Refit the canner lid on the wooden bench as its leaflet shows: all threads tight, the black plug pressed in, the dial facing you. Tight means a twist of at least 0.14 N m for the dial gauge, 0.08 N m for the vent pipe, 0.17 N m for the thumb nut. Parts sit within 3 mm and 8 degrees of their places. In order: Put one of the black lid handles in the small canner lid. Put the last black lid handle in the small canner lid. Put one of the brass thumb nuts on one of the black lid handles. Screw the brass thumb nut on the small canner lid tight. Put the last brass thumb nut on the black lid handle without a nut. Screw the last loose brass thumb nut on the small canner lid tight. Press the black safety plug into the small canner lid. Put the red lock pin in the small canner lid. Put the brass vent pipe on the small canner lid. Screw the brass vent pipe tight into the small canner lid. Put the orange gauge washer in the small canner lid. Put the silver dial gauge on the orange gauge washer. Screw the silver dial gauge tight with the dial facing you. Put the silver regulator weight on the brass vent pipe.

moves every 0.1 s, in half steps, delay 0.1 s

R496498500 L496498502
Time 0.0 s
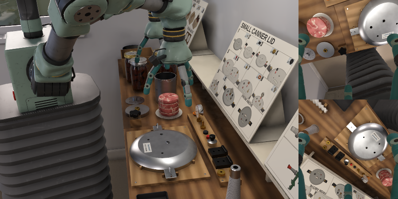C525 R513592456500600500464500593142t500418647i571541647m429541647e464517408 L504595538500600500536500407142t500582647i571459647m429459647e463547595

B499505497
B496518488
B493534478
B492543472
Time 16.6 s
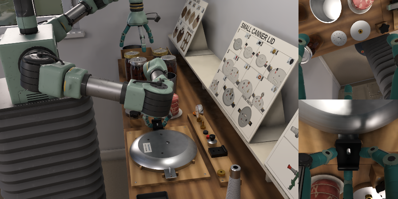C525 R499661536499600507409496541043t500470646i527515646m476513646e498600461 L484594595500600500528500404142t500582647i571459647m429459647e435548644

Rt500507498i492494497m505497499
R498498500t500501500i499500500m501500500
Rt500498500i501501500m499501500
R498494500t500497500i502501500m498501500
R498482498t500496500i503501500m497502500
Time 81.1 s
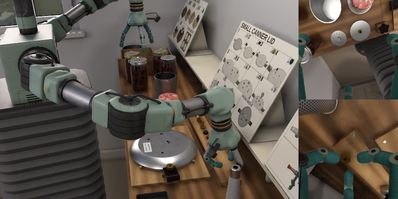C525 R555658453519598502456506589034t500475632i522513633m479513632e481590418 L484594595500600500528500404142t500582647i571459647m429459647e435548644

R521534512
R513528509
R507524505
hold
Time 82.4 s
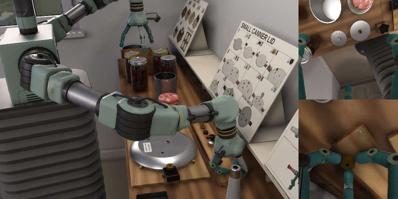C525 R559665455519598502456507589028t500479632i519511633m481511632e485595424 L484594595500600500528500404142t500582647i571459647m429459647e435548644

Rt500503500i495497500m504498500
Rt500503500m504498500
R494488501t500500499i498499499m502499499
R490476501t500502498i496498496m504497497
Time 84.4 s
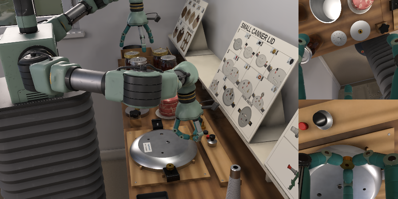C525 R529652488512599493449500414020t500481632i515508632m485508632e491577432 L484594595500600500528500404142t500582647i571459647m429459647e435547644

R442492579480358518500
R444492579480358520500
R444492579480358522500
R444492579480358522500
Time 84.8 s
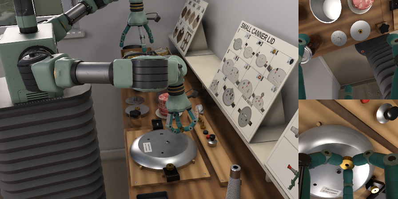C525 R520652501510599489526487404020t500481632i515508632m485508632e495571443 L484594595500600500528500404142t500582647i571459647m429459647e435547644

R442492579483358524500
R442492579485358526500i496496497m504497497
R444492579485360528500
R444492577487362528500
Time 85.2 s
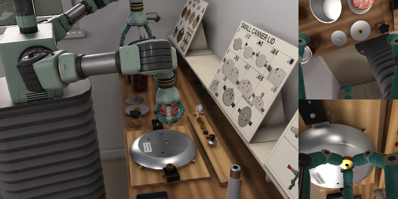C525 R512651514507599485588487454020t500481632i515508632m485508632e499565458 L484594595500600500528500404142t500582647i571459647m429459647e435547644

R448494572487370526500
R453496564490384523500
R463502550492408519500
R475512533496438515500
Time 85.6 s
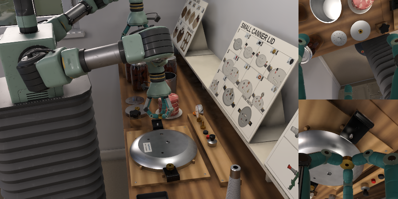C525 R503650526505598482596500527020t500481632i515507632m485508631e500561473 L484594595500600500528500404142t500582647i571459647m429459647e435547644

R484516518497464508500
R492514505
hold
hold
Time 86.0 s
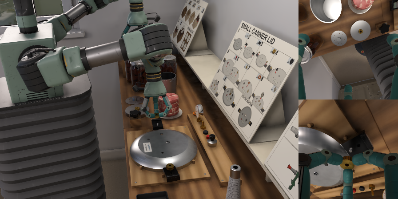C525 R500652530504598481585507553020t500481632i515507632m485508631e500561479 L484594595500600500528500404142t500582647i571459647m429459647e435547644

hold
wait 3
R500498496
Rm503496498
hold
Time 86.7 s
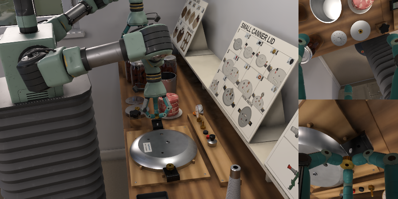C525 R500653530504598481585507553020t500481632i515507632m485508631e500561479 L484594595500600500528500404142t500582647i571459647m429459647e435547644

hold
hold
R498500498
R498504500502500500500
R498508500
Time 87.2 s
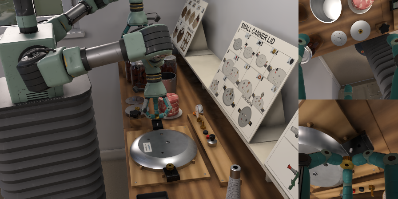C525 R500653530504598481585507553020t500480632i515507632m484508632e500561479 L484594595500600500528500404142t500582647i571459647m429459647e435547644

R498510502
R498510500502500502500
R498512500
R498512498
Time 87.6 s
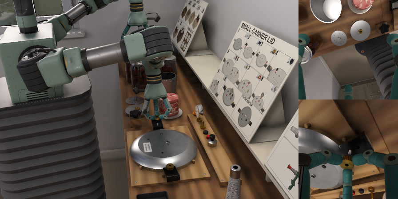C525 R500655530504598482585507553020t500480632i515507632m484508632e500563479 L484594595500600500528500404142t500582647i571459647m429459647e435547644

R498512498
R498510498
R498510498
R498510500
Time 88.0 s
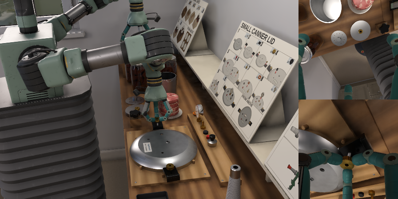C525 R500657530503598482585507553020t500480632i515507632m484508632e500565479 L484594595500600500528500404142t500582647i571459647m429459647e435547644

R498512498
R498512498
R498512498
R498508498
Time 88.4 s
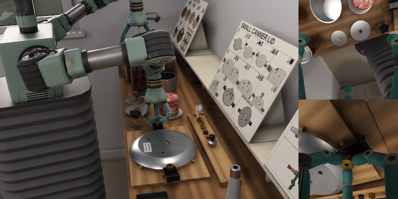C525 R500659530503598482585507553020t500480632i515507632m484508632e500566480 L484594595500600500528500404142t500582647i571459647m429459647e435547644

R498504498
hold
hold
R498500498505548491500
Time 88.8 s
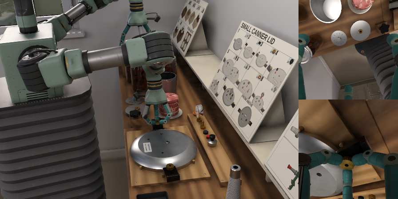C525 R500660530503598482585507553020t500480632i514507631m484508632e500567480 L484594595500600500528500404142t500582647i571459647m429459647e435547644

R500500496510596485500
R500500496514636480500
R500500496516650480500
R500500496514654482500
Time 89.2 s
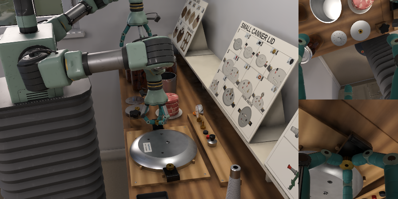C525 R500660530503599486600498507020t500481631i515507632m484508632e501569477 L484594595500600500528500404142t500582647i571459647m429459647e435547644

R498500496514656484500
R498500496515658488500
R498500496515658490500
R498500496513658493500
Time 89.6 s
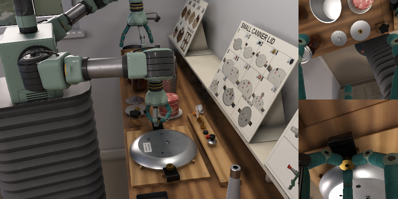C525 R500660530501600492570494429020t500481631i515507632m484508631e501576470 L484594595500600500528500404142t500582647i571459647m429459647e435547644

R498500496511656495500
R496500496510656497500
R496500498506656497500
R496500498504658500500
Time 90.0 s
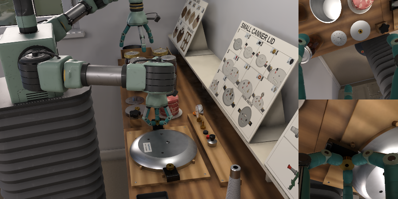C525 R500660530500600499491499400020t500481631i515507632m485508631e501583463 L484594595500600500528500404142t500582647i571459647m429459647e435547644

R496500498502658500500
R496500498500658500500
R496500500500658500500
R498500500498658500500
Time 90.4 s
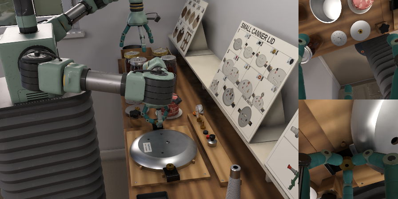C525 R500660530499600500418500443020t500481631i515507632m485508631e499591460 L484594595500600500528500404142t500582647i571459647m429459647e435547644

R498500500500658500500
R498500500498658500500
R498500500500658500500e488558503
R498500500498658500500
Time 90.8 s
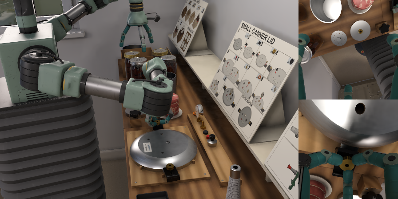C525 R499660530499600501404499526020t500481631i515507632m485508631e498598460 L484594595500600500528500404142t500582647i571459647m429459647e435547644

R500500500500656500500
R500500500500656500500
R500500500500656500500
R500500500500656500500
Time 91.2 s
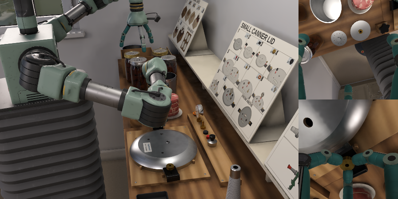C525 R500661531500600501458499591020t500481631i515507632m485508631e496607460 L484594595500600500528500404142t500582647i571459647m429459647e435548644

R500500500500648500500
R500500498500608500500
R498500498500562500500
R498500498
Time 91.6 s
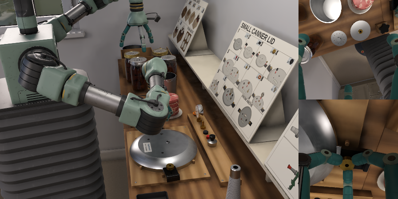C525 R500661531501600501531499595020t500481631i515507632m485508631e494614462 L484594595500600500528500404142t500582647i571459647m429459647e435548644

hold
hold
hold
R498500498500494500500t500502499i498499498m501498499
R498500498500482500500t500499500i499500500m501500500
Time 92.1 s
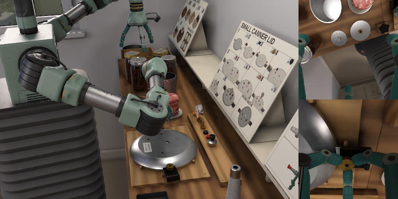C525 R500661531501600501537499593020t500481631i515507632m485508631e493615462 L484594595500600500528500404142t500582647i571459647m429459647e435548644

R498500496500442500500t500498500i501501500m499501500e510474495
R498500496500396500500t500497500i503501500m498501500
R499498494500362500500t500497500i503501500m497502500
R499496494500346500500t500498500
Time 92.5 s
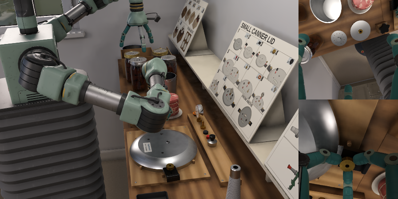C525 R500661531501600500503500600024t500478631i517509632m483509631e494612461 L484594595500600500528500404142t500582647i571459647m429459647e435548644

R498496496500344500500t500499500i502501500m498501500
R498496498500342500500i502502500
R498498498500342500500t500501500i502502500
R498498500500342500500t500500501m499501501
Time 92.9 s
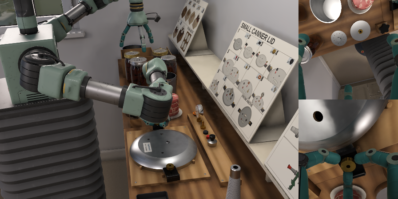C525 R500661530500600501425500567029t500476631i519510632m481510631e497603460 L484594595500600500528500404142t500582647i571459647m429459647e435548644

R498498498500342500500
R498496500500342500500
R498496498500342500500
R498496500500342500500
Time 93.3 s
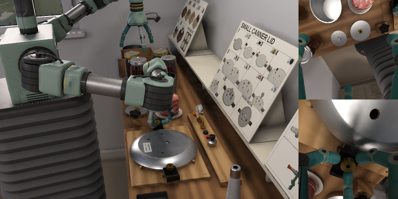C525 R500661530500600500401500484030t500476632i520511632m480511632e499595460 L484594595500600500528500404142t500582647i571459647m429459647e435548644

R498498498500342500500i500501500
R500498500500342500500
R500498498500344500500e503472512
R498496498500346500500
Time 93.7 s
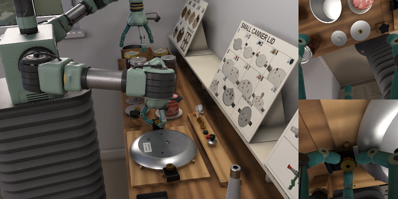C525 R500661530500600500450499414031t500476632i520512632m480511632e500587462 L484594595500600500528500404142t500582647i571459647m429459647e435548644

R498496498500346500500
R498498498500344500500
R498498500500344500500
R498498500500342500500
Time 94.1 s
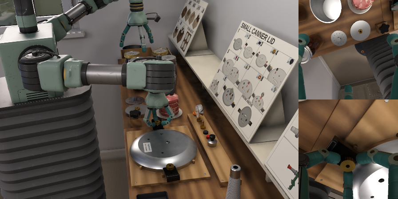C525 R500661530500600499533499406031t500476632i520512632m480511632e501582463 L484594595500600500528500404142t500582647i571459647m429459647e435547644

R498498498500342500500
R498498498500342500500
R498498498500342500500
R498498498500342500500
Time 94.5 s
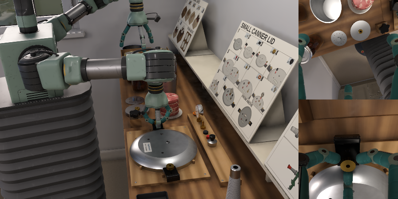C525 R500661530501600499594499466031t500476632i520512632m480511632e501576465 L484594595500600500528500404142t500582647i571459647m429459647e435547644

R498496498500342500500
R498498498500348502500
R498496500500386500500
R498498500500434500500
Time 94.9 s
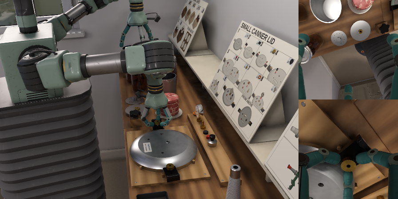C525 R500661530501600500587500549031t500476632i520512632m480511632e501570467 L484594595500600500528500404142t500582647i571459647m429459647e435547644

hold
hold
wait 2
Rt500505500i496498500m504498500
hold
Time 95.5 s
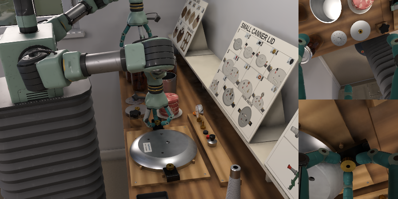C525 R500661530501600500576499565031t500476632i520512632m480511632e501568468 L484594595500600500528500404142t500582647i571459647m429459647e435547644

Rt500505500i496498500m504498500
Rt500504500i496497500m504498500
Rt500498500i499499500m504498500
Rt500501499i497498498m503498498
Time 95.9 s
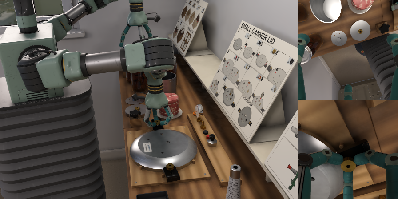C525 R500661530501600500576499565022t500481633i516510633m484509633e501568468 L484594595500600500528500404142t500582647i571459647m429459647e435547644

Rt500505496i492495494m508496494
Rt500507496i491495494m508495494
R498498498500520500500i492496495m507496495
R498496498500564500500t500505497
R498496498500608500500
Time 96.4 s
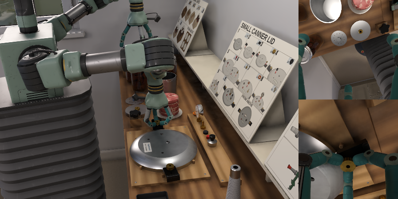C525 R500661530501600500577499564019t500482632i515509632m485508632e501568468 L484594595500600500528500404142t500582647i571459647m429459647e435547644

R498496498500636500500
R498496498500644500500t500505497i492496495m508495495
R498496498500646500500t500506497i490495494m509494494
R498496498500648500500t500507496i489495493m510493493
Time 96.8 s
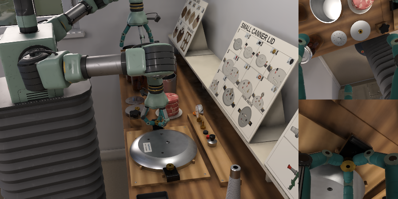C525 R500661530500600500600500504019t500482632i516508632m485509632e501572467 L484594595500600500528500404142t500582647i571459647m429459647e435547644

R498496498500648500500
R498496498500648498500
R498496498500648498500
R498496500500648498500
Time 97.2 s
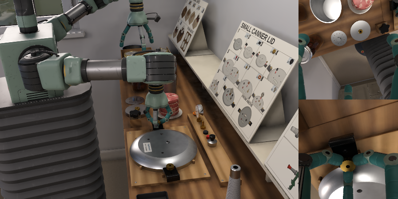C525 R500661530500600499571500429019t500482632i515508632m486508632e501578465 L484594595500600500528500404142t500582647i571459647m429459647e435547644

R498498500500648500500
R498498500500648500500
R498496498500648500500e497546488
R498496500500648498500
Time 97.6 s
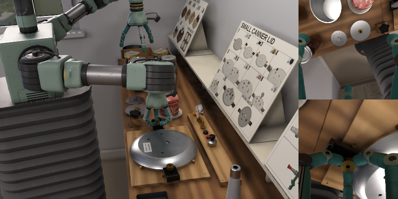C525 R500661530499600499496499400019t500482632i515508631m485508632e500584463 L484594595500600500528500404142t500582647i571459647m429459647e435547644

R498498500500648500500
R498496500500648500500
R498496498500648500500
R498496498500648500500
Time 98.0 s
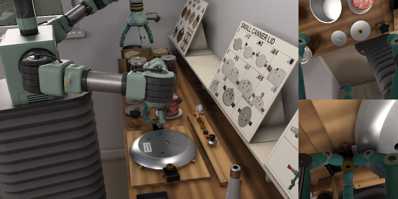C525 R500661530499600500424499435019t500482632i515508631m485508632e500591461 L484594595500600500528500404142t500582647i571459647m429459647e435548644

R498498498500648500500
R498498498500650500500
R498498498498648500500m511493492
R500496498498648500500
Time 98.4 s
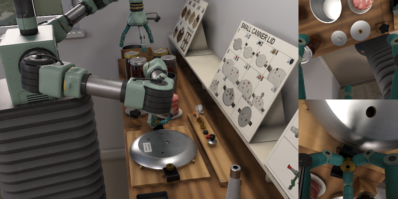C525 R500661530499600501401499512019t500482632i515508631m485508632e498598460 L484594595500600500528500404142t500582647i571459647m429459647e435548644

R500496498498648500500e487550506
R500498498500648500500
R498498498500648500500e488536503
R498498498500648500500
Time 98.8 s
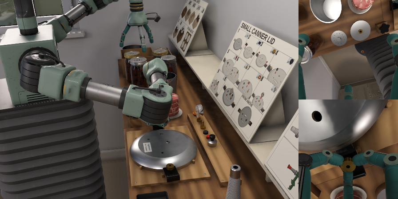C525 R500661530500600500442500581019t500482632i515508631m485508632e496606460 L484594595500600500528500404142t500582647i571459647m429459647e435548644

R498496498500648500500
R498498498500628500500
R498496498500584500500
hold
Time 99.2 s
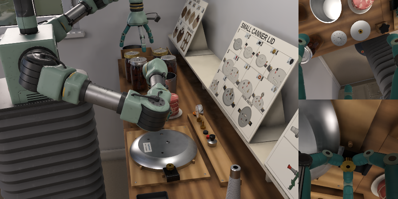C525 R500661530500600500519500598019t500482631i515508631m485508632e495611461 L484594595500600500528500404142t500582647i571459647m429459647e435548644

R498496498500512500500
hold
hold
R498498498500496500500t500505497i491497495m508493494
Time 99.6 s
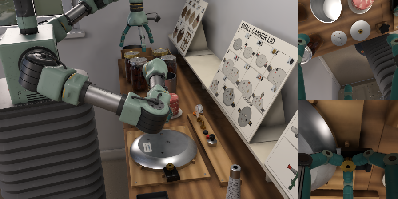C525 R500661530500600500537500593019t500482631i515508631m485508632e494613461 L484594595500600500528500404142t500582647i571459647m429459647e435548644

R498498498500484500500t500502499i496499498m503497498
R498496498500442500500t500499500i501500500m500501500
R498496496500398500500t500498500i502501500m499501500
R500498498502362500500t500497500i503501500m498502500
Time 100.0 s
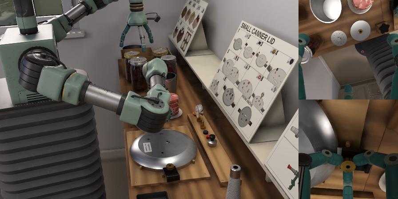C525 R500661530500600500522500598021t500481632i516509632m484509632e494612461 L484594595500600500528500404142t500582647i571459647m429459647e435548644

R498498498502346500500t500496500i503501500m498502500
R498498500502342500500t500498500
R498496498500342500500
R498496498500342500500t500499500i501501500m498501500
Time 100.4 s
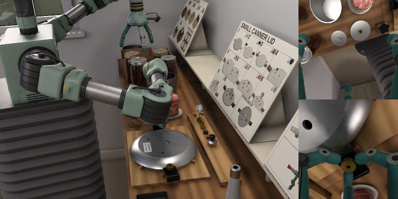C525 R500661530500600501442499581027t500478632i519510632m482510632e497604460 L484594595500600500528500404142t500582647i571459647m429459647e435548644

R498496498500342500500
R498498498500342500500
R498498500500342500500
R498498500500342500500t500500501i501501501
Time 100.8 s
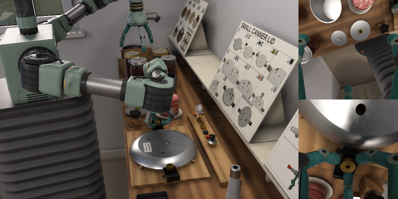C525 R500661530499600500400499506030t500477632i520511632m480511632e499596460 L484594595500600500528500404142t500582647i571459647m429459647e435548644

R498496500500342500500
R498496498500342500500
R498496498502342500500
R498498498502342500500
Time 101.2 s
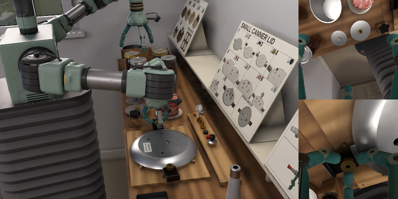C525 R500661530500600499432499427031t500477633i520512633m480511632e500588462 L484594595500600500528500404142t500582647i571459647m429459647e435548644

R498498498500342500500
R498498498500342500500
R498498500500342500500
R498498500500342500500
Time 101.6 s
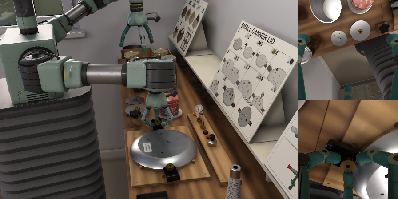C525 R500661530500600499514499401031t500477633i520512633m480511632e501581463 L484594595500600500528500404142t500582647i571459647m429459647e435548644

R498498498500342500500t500499500
R498496498500342500500
R498496498500342500500
R498496498500342500500
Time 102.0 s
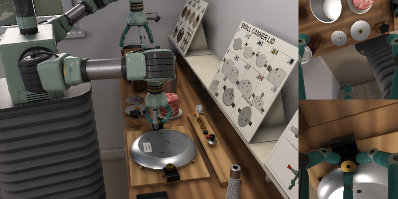C525 R500661530500600500585499448031t500476633i520512633m480511632e501575465 L484594595500600500528500404142t500582647i571459647m429459647e435548644

R498498498500342500500
R498498498500342500500
R498498500500350500500
R498498498500390500500
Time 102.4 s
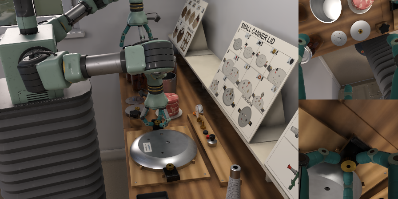C525 R500661530501600500595499533031t500476633i520512633m480511632e501570468 L484594595500600500528500404142t500582647i571459647m429459647e435548644

R498498498500438500500
R498498498
hold
hold
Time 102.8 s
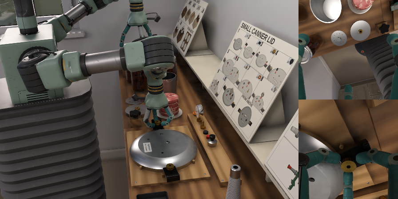C525 R500661530500600500576500565031t500476633i520512633m480511632e500567469 L484594595500600500528500404142t500582647i571459647m429459647e435548644

hold
Rt500505500i495497500m504498500
hold
Rt500505500m504498500
Rt500504500i495497500m504498500
